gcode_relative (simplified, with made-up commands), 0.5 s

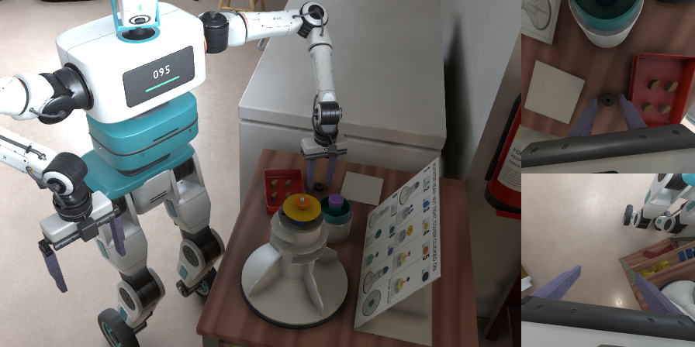R 357 -362 978, 0 0 -100, 0 100 0, 128. L 365 387 760, 0 0 -100, -49 -87 0, 51. Base. Camera 1111 -635 1881, -53 54 -66, 70 71 2

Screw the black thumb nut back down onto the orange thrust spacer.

T2 G91 G1 X-0.2 Y0.2 Z-13.4
